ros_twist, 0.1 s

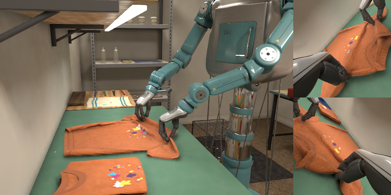R 489 -223 25, 3 1 -100, 100 9 3, 0, tips 16 35 125, 22 51 126, 4 50 125. L 540 33 25, 2 -2 -100, -84 55 -3, 0, tips 16 -36 125, 20 -51 126, 5 -49 125. Base. Camera 1118 724 414, -55 -80 -24, -83 56 0

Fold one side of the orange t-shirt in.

right_twist: {linear: {x: -0.012, y: -0.009, z: 0.035}, angular: {x: 0.00, y: 0.00, z: 0.00}}
right_gripper: {position: 0.000}
right_thumb: {thumb_x: 0.000, thumb_y: 0.000, thumb_z: 0.000}
right_index: {index_x: 0.000, index_y: 0.000, index_z: 0.000}
right_middle: {middle_x: 0.000, middle_y: 0.000, middle_z: 0.000}
left_twist: {linear: {x: -0.002, y: 0.000, z: 0.045}, angular: {x: 0.00, y: 0.00, z: 0.00}}
left_gripper: {position: 0.000}
left_thumb: {thumb_x: 0.000, thumb_y: 0.000, thumb_z: 0.000}
left_index: {index_x: 0.000, index_y: 0.000, index_z: 0.000}
left_middle: {middle_x: 0.000, middle_y: 0.000, middle_z: 0.000}
cmd_vel: {linear: {x: 0.000, y: 0.000}, angular: {z: 0.00}}
